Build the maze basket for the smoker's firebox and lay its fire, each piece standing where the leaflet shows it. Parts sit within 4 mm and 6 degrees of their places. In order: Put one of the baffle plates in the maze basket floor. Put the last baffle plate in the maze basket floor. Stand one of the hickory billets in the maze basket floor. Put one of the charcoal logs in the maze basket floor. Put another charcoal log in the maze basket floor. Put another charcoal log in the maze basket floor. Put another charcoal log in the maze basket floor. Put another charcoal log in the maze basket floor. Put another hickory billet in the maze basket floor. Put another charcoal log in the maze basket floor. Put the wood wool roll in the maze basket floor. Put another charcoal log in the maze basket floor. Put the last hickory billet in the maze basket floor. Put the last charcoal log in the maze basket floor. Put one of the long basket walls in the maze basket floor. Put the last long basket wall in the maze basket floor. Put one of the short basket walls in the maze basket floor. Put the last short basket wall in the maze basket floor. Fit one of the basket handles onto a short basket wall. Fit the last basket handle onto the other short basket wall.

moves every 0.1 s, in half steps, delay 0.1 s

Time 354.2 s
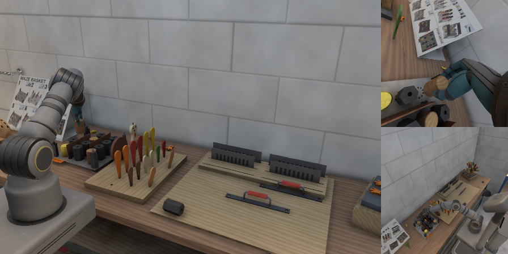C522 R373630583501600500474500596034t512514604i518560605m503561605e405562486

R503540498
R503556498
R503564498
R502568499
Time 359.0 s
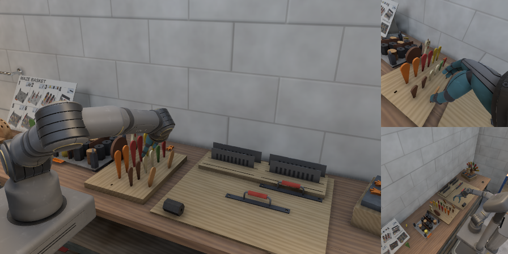C522 R468621486455587520533495594058t512504605i518574605m503574605e437562391

R608558391501518516500
R605564393501518516500
R599574399501518516500e525572487
R584588416500518514500e529576493
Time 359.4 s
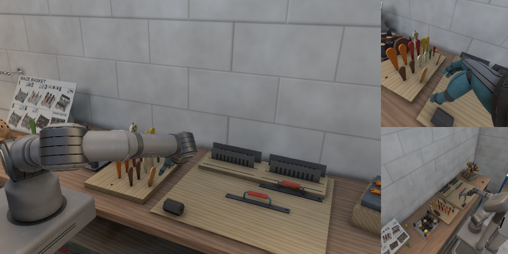C522 R484629469450583526542497591058t512504605i518574605m503574605e440572387

R563600436500516514500
R537602462499512510500
R519592481
R506564494
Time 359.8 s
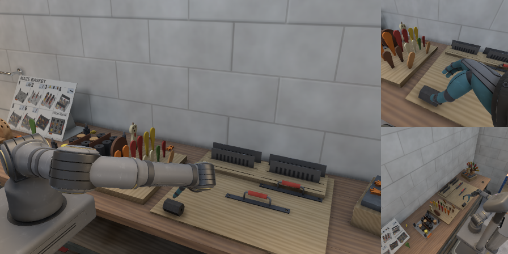C522 R493642460446579530548499588058t512504605i518574605m503574605e443581387

hold
hold
R501504502
hold
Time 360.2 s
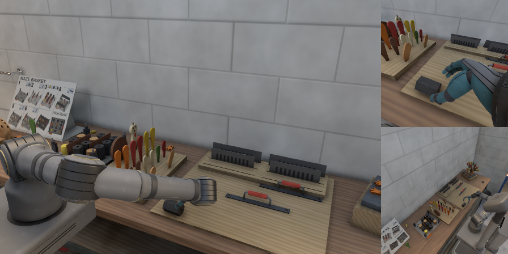C522 R494650459446579531550500587058t512504605i518574605m503574605e444585387

hold
R493510507
R484520512
R475534516
R471538518
